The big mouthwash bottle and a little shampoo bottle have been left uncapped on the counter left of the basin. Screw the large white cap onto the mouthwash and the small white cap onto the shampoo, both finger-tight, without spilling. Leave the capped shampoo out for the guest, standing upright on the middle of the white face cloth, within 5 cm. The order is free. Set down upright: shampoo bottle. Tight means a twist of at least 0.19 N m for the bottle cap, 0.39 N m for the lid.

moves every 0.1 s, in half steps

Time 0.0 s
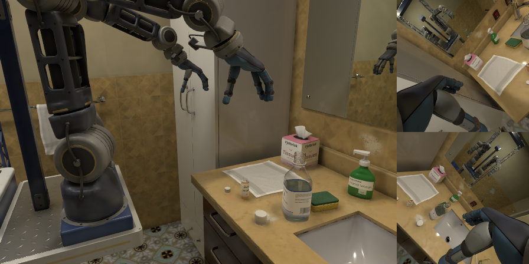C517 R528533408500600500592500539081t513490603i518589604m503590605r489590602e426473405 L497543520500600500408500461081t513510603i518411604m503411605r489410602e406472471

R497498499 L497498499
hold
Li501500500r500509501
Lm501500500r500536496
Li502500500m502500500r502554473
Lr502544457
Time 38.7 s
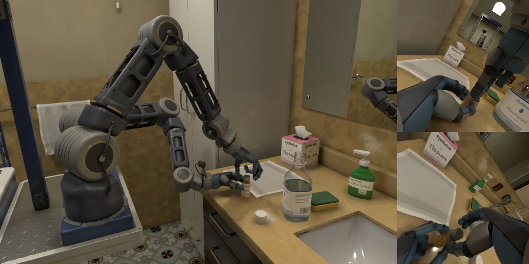C517 R541613470500600500600500495041t512513605i519565606m505566605r492534555e475497452 L538622472581513443443498418020t512477604i520445605m505445605r491464547e464569538

hold
hold
hold
Lt502485496i499508497m500507497
Lt499500500i500501500m500501500
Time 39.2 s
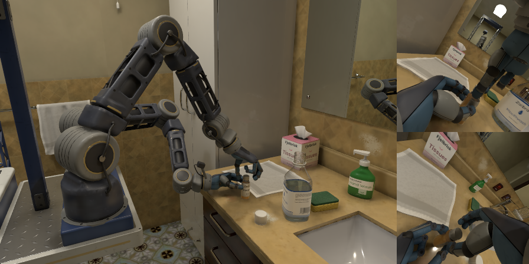C517 R541613470500600500600500495041t512513605i519565606m505566605r492534555e475497452 L537622472581511443443497418020t512478604i520444605m505445605r491464547e464571539

Lt500502500i500498500m500498500
Lt500503500i500496500m500496500
Lt500509500i500489500m500489500r500501502
Lt500512500i500487500m500487500r500501504
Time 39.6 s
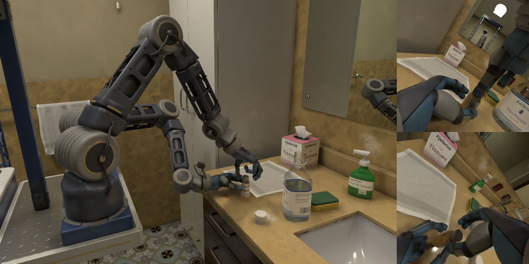C517 R541613470500600500600500495041t512513605i519565606m505566605r492534555e475497452 L537623472581511443443497418035t512485605i520437605m505437605r491465548e464571539

Lt501509500i500492500m500491500r500501504
Lt501504500r500501505
Lr500501504
Lt500499500r500501504
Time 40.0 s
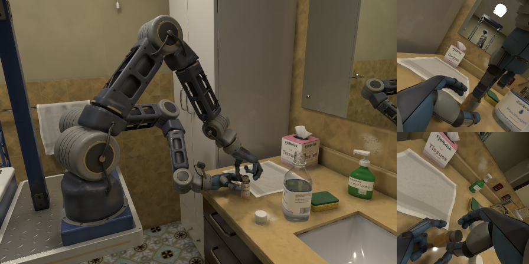C517 R541613470500600500600500495041t512513605i519565606m505566605r492534555e475497452 L537623472581511443443497418047t513491605i520432605m505431605r491466554e464571539

Lt500499500
hold
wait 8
R494500496t500503499i500498499m500499500 L500496496503500503500
R491500495t501512498i500494499m500496499r500500499 L503492492509500507500
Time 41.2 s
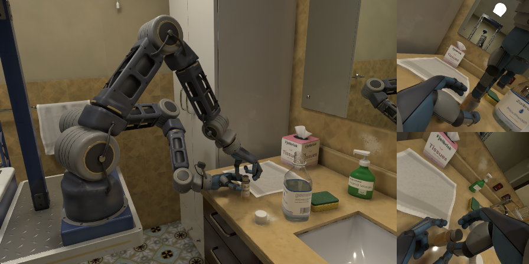C517 R540613470500600500600500494038t513514604i519564605m505565605r492534555e475497452 L538622472581514443443498418046t513490605i520432605m505431605r491466556e464570539

R494500496t500504499i500498499m500499500r500500501 L505490491512500508500
Rt501512498i500494499m500494499r500500499 L506490493510500509500
Rt500500501i500499500m500500501r500500501
R497498499t500508499i500496500m500496500r500500499 L499496498503500501500
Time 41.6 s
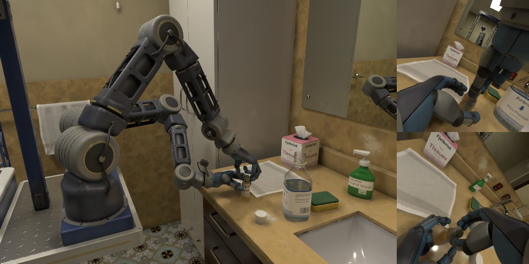C517 R540613470500600500600500495025t513523604i519559605m505562605r492534555e475496452 L539621471580521444443499418046t513490605i520432605m505431605r491466556e466566537

Rt499494501i500502501m500500501r500500501
R497498499
hold
Lt500495500i500505500m500505500
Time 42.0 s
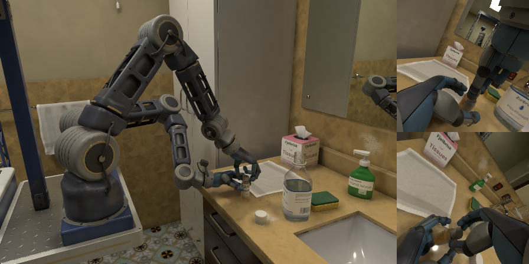C517 R540613470500600500600500495030t512518604i519561605m505561605r492534556e475496452 L539621471580521444443500418046t513490605i520432605m505431605r491466556e466565537

Lt500488500i500512500m500512500
Lt500488500i500512500m500512500
Lt500489500i500512500m500513500
Lt500494500i500505500m500506500
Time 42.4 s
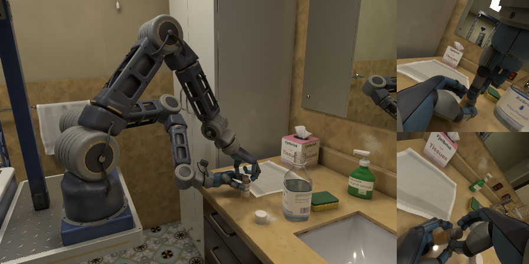C517 R540613470500600500600500495031t512518604i519561605m505561605r492534556e475496452 L539621471580521444443500418025t513481605i521444606m505443606r491466556e466565537

Lt501491498i499503499m500504498r500500499
Lt502478492i498508497m499508495r500500498
Lt503468487i498513495m499513493r500500497
Lt503471488i498514495
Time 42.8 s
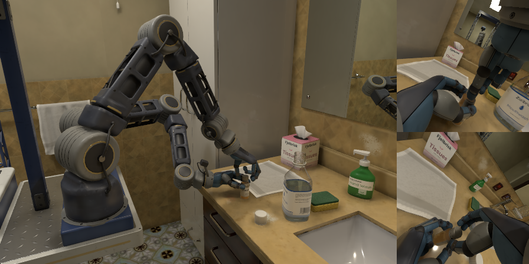C517 R540613470500600500600500495031t512518604i519561605m505561605r492534556e475496452 L539621471580521444443500418022t513478604i520444605m505443605r491466553e466565537

Lt503471488i498517494m500517493r500500498
Lr500500498
Li498516495r500500498
hold
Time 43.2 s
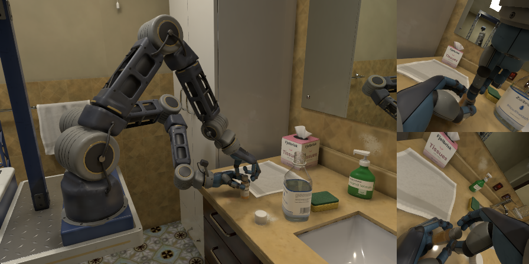C517 R540613470500600500600500495031t512518604i519561605m505561605r492534556e475496452 L539621471580521444443500418021t513478604i520444605m507443605r491466551e466565537

Lr500500498
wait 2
Lr500499498
L500500500
L500504500
